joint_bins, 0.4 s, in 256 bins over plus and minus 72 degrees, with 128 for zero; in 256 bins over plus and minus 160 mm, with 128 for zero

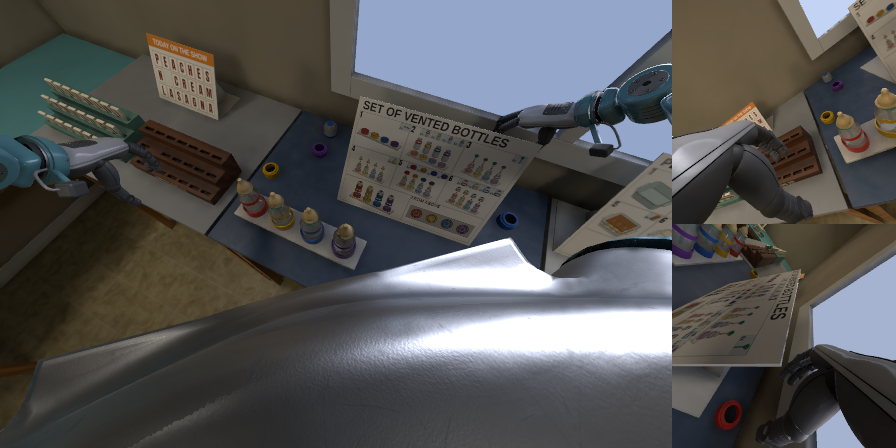R joints 65 92 -87 83 128 -36 -73, 404 -566 196, 12 -15 -98, 79 61 0, 68, tips 15 5 125, 21 88 126, 4 89 125. L joints 76 74 -82 118 63 -52 32, 458 299 254, 0 0 -100, -94 34 1, 68, tips 15 -5 125, 22 -88 126, 4 -88 125. Torso joints 411. Base. Camera 96 -15 645, 41 -10 -91, -25 -97 0

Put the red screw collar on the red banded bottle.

110 107 125 102 159 138 94 182 128 128 128 128 128 128 128 128 128 128 128 128 128 128 128 128 182 128 128 128 128 128 128 128 128 128 128 128 128 128
